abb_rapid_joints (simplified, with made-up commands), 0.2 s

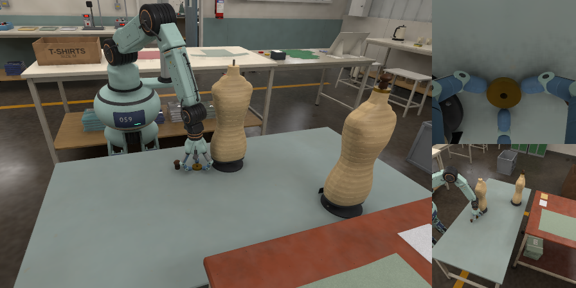R joints -27 52 98 1 23 159, 416 248 2, -4 6 -100, -70 -71 -2, 48, tips 0 -32 133, 28 16 132, -28 16 133. Torso joints 275. Base. Camera 1302 21 635, -82 29 -49, 31 95 3
MoveAbsJ [-26.5,52.4,98.3,1.3,22.6,159.5], v10, fine, tool0;
g_MoveTo 47.9;
Set_thumb [0.0,-32.0,132.6];
Set_index [27.6,16.1,132.1];
Set_middle [-27.7,16.1,132.9];
Set_torso [275.2];
Set_base [0.0,0.0,0.0];

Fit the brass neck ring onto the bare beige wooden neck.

MoveAbsJ [-26.5,52.4,98.3,1.3,22.5,159.5], v10, fine, tool0;
g_MoveTo 45.8;
Set_thumb [0.0,-29.9,132.6];
Set_index [25.7,14.7,132.6];
Set_middle [-25.6,15.1,132.9];
Set_base [0.0,0.1,0.0];
